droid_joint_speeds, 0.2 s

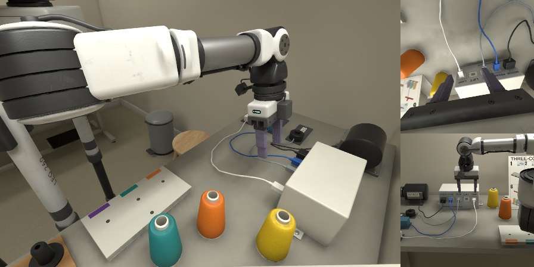R joints 82 109 -85 113 -84 86 -95, 676 -216 145, 14 -20 -97, 80 60 -1, 67. Torso joints 567. Base. Camera 435 -561 436, 16 81 -56, 98 -18 1

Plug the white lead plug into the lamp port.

[-0.19, 0.07, 0.28, 0.05, 0.16, 0.28, 0.28, 0.19, -0.004, 0.000, 0.000, 0.00]
